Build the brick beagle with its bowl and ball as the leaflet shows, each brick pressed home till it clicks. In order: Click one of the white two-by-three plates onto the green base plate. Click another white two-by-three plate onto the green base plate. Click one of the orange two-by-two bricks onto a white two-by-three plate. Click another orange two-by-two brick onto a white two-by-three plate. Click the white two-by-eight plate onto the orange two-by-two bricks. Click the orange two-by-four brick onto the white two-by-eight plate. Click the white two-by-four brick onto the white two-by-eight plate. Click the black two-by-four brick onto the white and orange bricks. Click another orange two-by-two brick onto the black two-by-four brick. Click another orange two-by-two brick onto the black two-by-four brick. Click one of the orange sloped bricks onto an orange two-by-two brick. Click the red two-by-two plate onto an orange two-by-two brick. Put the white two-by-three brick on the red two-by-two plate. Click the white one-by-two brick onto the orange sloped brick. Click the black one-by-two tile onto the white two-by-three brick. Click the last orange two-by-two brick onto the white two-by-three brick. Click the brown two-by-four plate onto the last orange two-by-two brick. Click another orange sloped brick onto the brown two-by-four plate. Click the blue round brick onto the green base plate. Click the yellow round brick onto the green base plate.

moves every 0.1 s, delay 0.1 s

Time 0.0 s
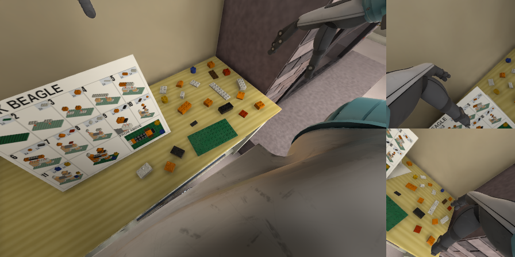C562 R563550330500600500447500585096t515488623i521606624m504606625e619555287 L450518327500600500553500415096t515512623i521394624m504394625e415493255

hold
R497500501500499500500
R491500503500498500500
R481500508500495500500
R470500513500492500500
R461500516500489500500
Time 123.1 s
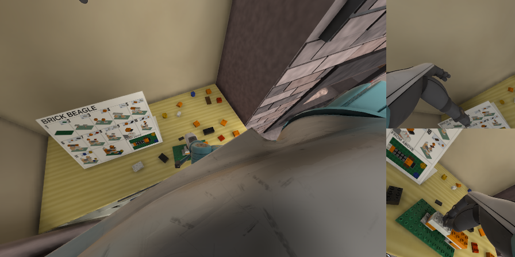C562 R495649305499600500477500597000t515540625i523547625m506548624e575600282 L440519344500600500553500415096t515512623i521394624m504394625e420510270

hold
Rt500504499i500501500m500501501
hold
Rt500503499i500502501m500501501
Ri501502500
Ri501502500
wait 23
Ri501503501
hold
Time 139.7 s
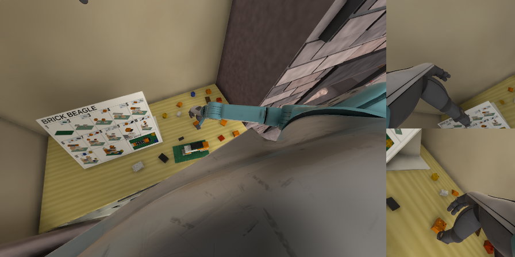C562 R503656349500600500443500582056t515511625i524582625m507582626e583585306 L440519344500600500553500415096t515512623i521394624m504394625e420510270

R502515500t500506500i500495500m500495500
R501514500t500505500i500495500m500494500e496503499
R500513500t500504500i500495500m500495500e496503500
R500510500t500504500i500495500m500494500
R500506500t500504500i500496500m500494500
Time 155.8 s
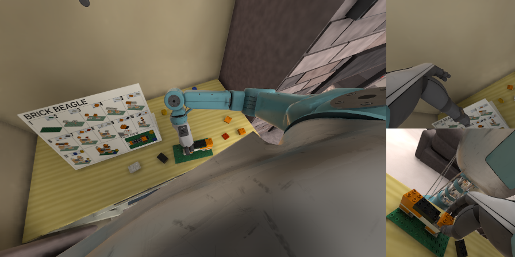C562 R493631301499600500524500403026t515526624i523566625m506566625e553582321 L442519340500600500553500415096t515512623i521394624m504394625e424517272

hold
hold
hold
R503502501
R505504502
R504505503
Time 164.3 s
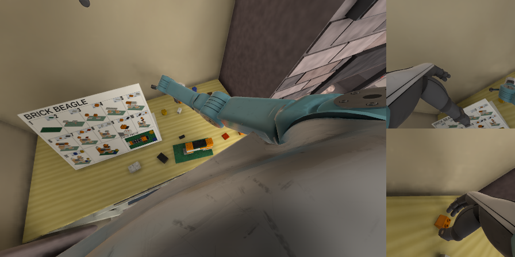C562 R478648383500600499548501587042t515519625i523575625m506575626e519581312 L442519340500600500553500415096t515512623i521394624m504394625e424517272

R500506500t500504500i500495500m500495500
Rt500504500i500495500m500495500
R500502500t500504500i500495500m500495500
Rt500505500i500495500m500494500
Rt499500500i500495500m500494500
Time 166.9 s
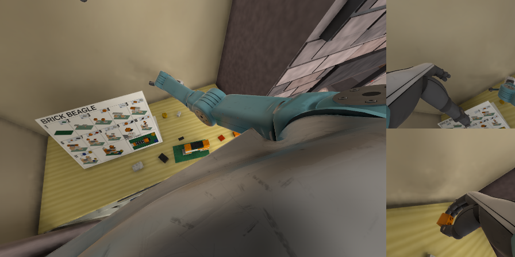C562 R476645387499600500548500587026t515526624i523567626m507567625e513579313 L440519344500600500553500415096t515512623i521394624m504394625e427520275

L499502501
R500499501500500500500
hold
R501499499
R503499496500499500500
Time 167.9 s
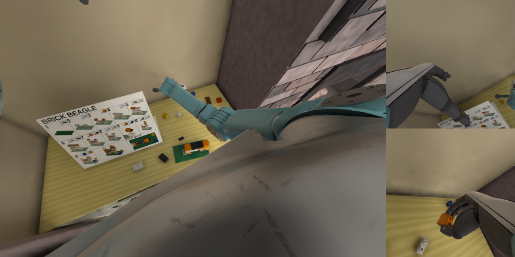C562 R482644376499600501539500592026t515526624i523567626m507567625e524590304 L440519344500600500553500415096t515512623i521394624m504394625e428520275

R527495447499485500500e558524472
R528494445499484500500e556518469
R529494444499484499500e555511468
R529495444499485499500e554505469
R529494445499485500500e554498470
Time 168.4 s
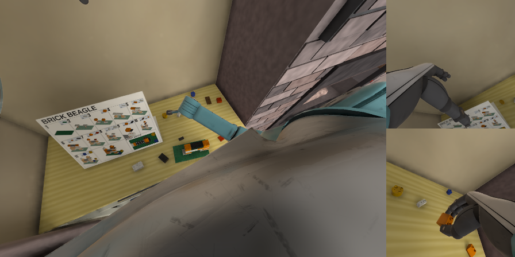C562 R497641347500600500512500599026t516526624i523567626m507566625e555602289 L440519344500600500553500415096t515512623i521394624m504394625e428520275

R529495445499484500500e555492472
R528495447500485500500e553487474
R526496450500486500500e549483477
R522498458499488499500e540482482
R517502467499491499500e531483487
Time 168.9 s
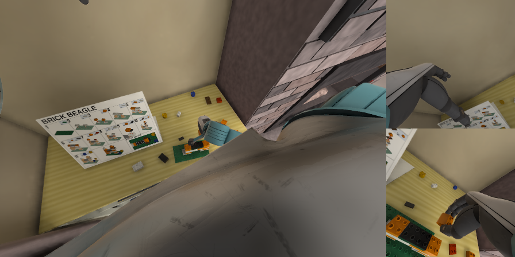C562 R511638319499600500485499599026t516526624i523567626m507566625e584597274 L440519344500600500553500415096t515512623i521394624m504394625e428520275

R511507479500494500500e519488491
R505512490e509495494
R502511497t502528490
R500506500499500500500
R500502500
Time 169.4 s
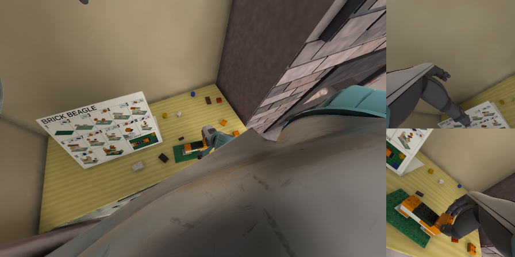C562 R516642311499600500478500597026t516526624i523567626m507566625e593592269 L440519344500600500553500415096t515512623i521394624m504394625e428520275

R500501500
hold
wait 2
R500504500500498500500
R501507500500497500500
R501506500
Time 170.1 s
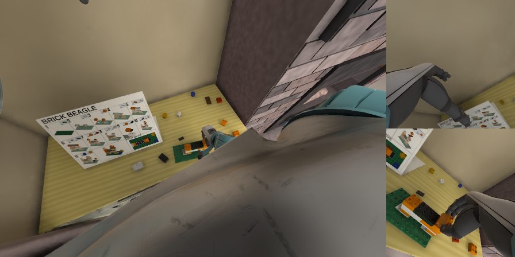C562 R515643311499600500476500597026t516526624i523567626m507566625e593592270 L440519344500600500553500415096t515512623i521394624m504394625e428520275

R501503501500499500500
R501503502
R501503502
R500502501
R499501500500499500500t501528490
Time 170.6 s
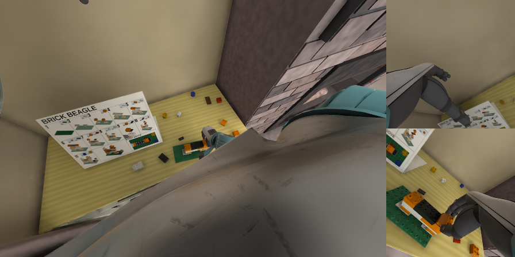C562 R516645312499600500474500597026t516526624i523567626m507566625e594591270 L440519344500600500553500415096t515512623i521394624m504394625e428520275

R500501499500500500500
R501502499500502500500
R501505499500501500500
R500508500
R500510500500499499500
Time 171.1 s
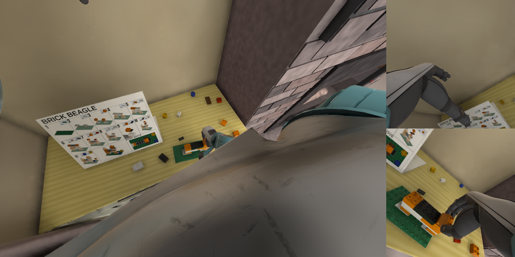C562 R516646312499600500475500597026t516526624i523566626m507566625e594591270 L440519344500600500553500415096t515512623i521394624m504394625e428520275

R500511499
hold
R501509499
R501506499
R501502499
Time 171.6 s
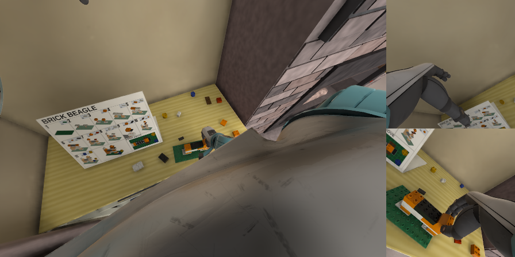C562 R516647312499600501475499597025t515525624i523566625m507565625e594592270 L440519344500600500553500415096t515512623i521394624m504394625e428520276

R501502499
hold
hold
R500501499t501515496i499493498m499493497
Rt500499500i500499500m500499500
R500500499i500501500m500501500
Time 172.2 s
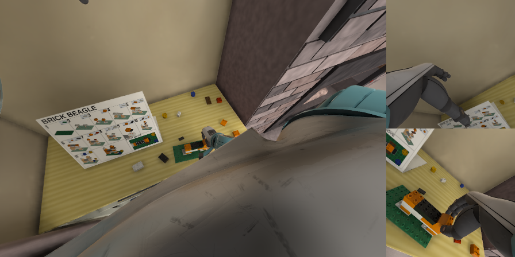C562 R516646312500600500475500597026t516525624i523566626m507566625e594592270 L440519344500600500553500415096t515512623i521394624m504394625e428520275

R501499500t500499500i500501500m500501500
R500496500t500499500i500502500m500502500
R500492500t500498500i500503500m500503500
R500486500t500492500i500509500m500509500
R500482500i500509500m500509500
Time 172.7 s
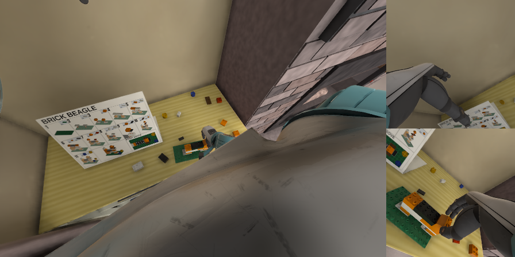C562 R516644312500600500474500597033t516522624i523570626m507569625e594592270 L440519344500600500553500415096t515512623i521394624m504394625e428520275

R500485500t500495500
R500491500
R500496500e501499504
hold
hold
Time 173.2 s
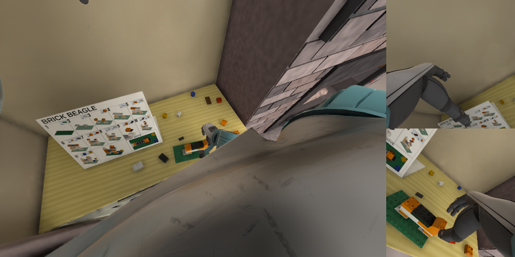C562 R516638311500600500474500597047t515515624i523578626m507578625e594591271 L440519344500600500553500415096t515512623i521394624m504394625e428520275

hold
Ri500502500
Rt500494501i499508501m499490495
Rt500484501i496518501m498474480
Rt500477499i495520499m499468460
Rt500479498i494519497m500479461
Ri495511497m501491473
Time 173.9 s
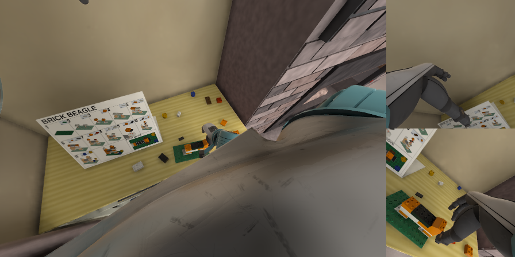C562 R516638311500600500474500597057t515501625i520594627m505552605e594591271 L440519344500600500553500415096t515512623i521394624m504394625e428520275

Rm501498487
Rm501499493
Rt500499500
Rm500500498
R502501501t500505501i500490501
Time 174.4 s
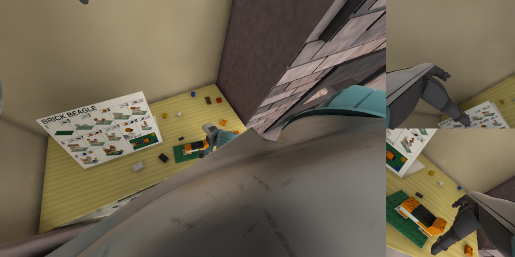C562 R516638311500600500474500597072t515488623i515605624m506544575e594591271 L440519344500600500553500415096t515512623i521394624m504394625e428520275

R505503503500498500500t500511501i500485501
R510507506500495500500t500513501i500485497
R516513510500493500500t500512501i500487490
R523519513500490500500i501487483
R528525517500488500500i500494490
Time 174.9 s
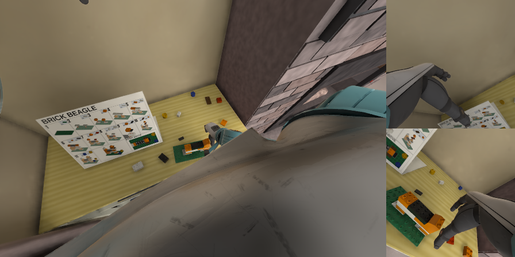C562 R520641314500600500468500595050t515500625i515586621m506544574e600586274 L440519344500600500553500415096t515512623i521394624m504394625e428520275

R530529518500487500500t500500497i500497492
R530530518500487500500t500504494
R527527516500488501500t500509487
R523524513500490501500t501512488i500499500
R516520510500493500500t501511498i501493498m500500498
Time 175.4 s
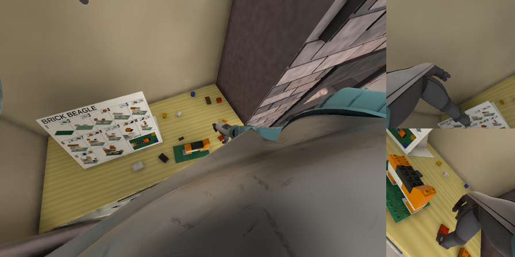C562 R535656323500600500447500585037t516509620i516578608m506544574e610573283 L440519344500600500553500415096t515512623i521394624m504394625e428520275

R509515506500496500500t499498499i500500499m500500499
R504511502500498500500t500500494i500502500m500500501
R501506500t499498492m500500501
R500503500t500501495i500501501
Rt500503503i501494499m500500498
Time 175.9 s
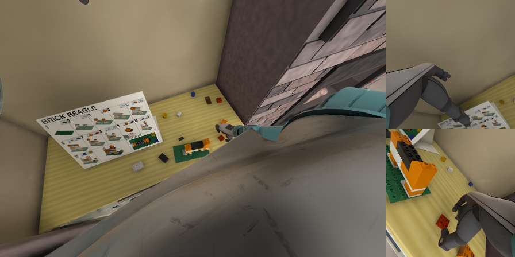C562 R540664326500600500441500581030t516515610i516578607m506544574e610572285 L440519344500600500553500415096t515512623i521394624m504394625e428520275

Rt500501499i499500500m499500500
Rt500500498i499501500m500500501
Ri499503500m500500501
Ri500501500
hold
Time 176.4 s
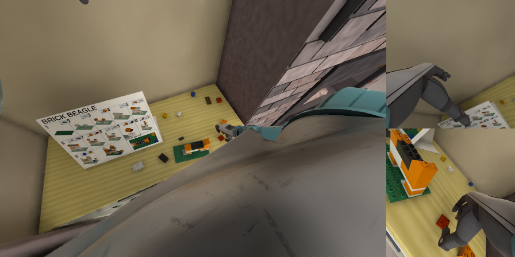C562 R540664326500600500441500581029t516516607i516578607m506544574e610573285 L440519344500600500553500415096t515512623i521394624m504394625e428520275

R500505500
R500513501500501500500t500504500i500496499m500500499
R500516502500502500500t500501499i500498500m501500500
R500513501t500503499i500497499m500500499
R500510500t500500499i500500501m500500501
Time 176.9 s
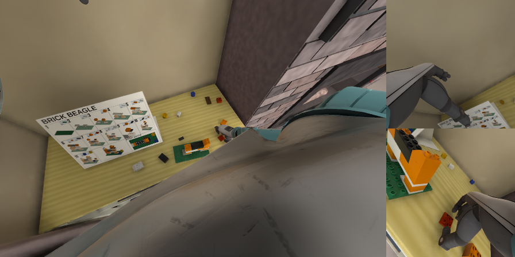C562 R540669327500600500443500582027t516518607i516575607m506544574e608576283 L440519344500600500553500415096t515512623i521394624m504394625e428520275

R500507500
R500505500
hold
Rt501500500
Ri500502501
Rt502500501
Rt501504501i501496501
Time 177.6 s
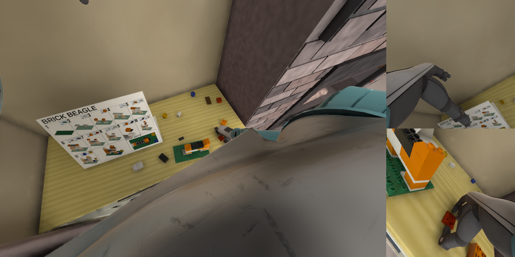C562 R540671327499600500443499582026t516518606i517574607m506544575e606578282 L440519344500600500553500415096t515512623i521394624m504394625e428520275

hold
R501502499t500505500
R501502499i500495500
Ri500495500
Ri500495500
Rt500503500i500496500
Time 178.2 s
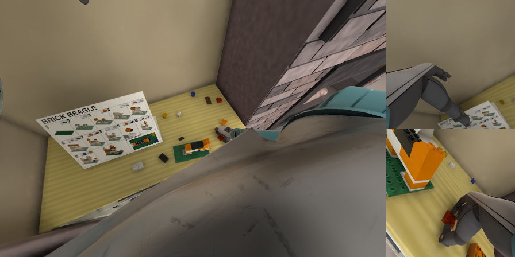C562 R540671327499600500443499582018t517523606i517568607m506544575e606578282 L440519344500600500553500415096t515512623i521394624m504394625e428520275

Rt500501500i500498500m500500499
Rt501507498i501494498m500500497
Rt501512496i502489495
Rt501513495i502488494m500500497
Rt501514495i502486494m500500497
Rm500500497
Rm500500497
Ri503485494m500500497
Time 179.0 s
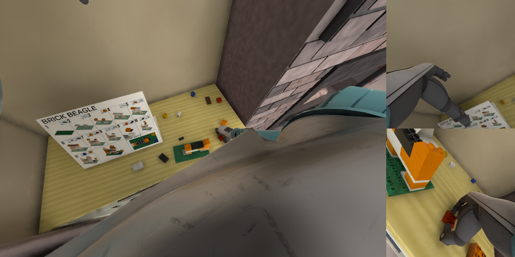C562 R540671327499600500443500582016t517525606i517567607m506544570e606578282 L440519344500600500553500415096t515512623i521394624m504394625e428520275

hold
R501499500m500500497
R500497499e502496504
R499490499t501514494m500500497
R498482499500501500500
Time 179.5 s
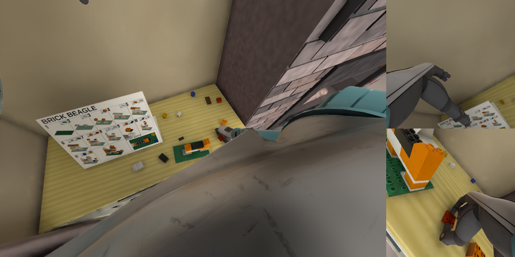C562 R540670326500600500443500582016t517525607i518566608m506544566e607577283 L440519344500600500553500415096t515512623i521394624m504394625e428520275

R493474496500502500500
R484466494500504500500m500501499
R476462490500505500500
R472460488500506500500
R468463486500507500500
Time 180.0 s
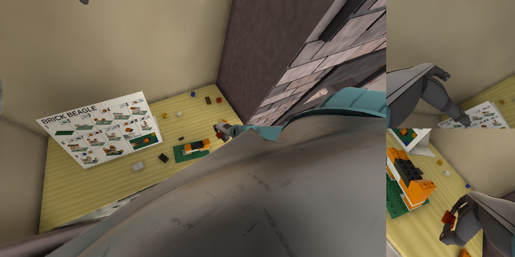C562 R534655324499600500447500585016t517525607i518567608m506544563e609573284 L440519344500600500553500415096t515512623i521394624m504394625e428520275

R465467485500508500500e481525494
R461476483500509500500
R457487482500509500500
R454496480500510500500
R453502480500510500500
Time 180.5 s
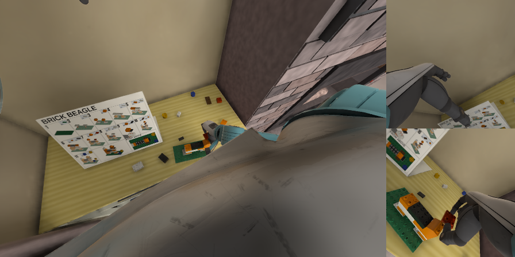C562 R514640315499600500461500592016t517525607i518567608m506545563e596589278 L440519344500600500553500415096t515512623i521394624m504394625e428520275

R456506481499509500500e447529481
R463509484500508500500e456519486
R475512489500506500500
R488515494
R496513498
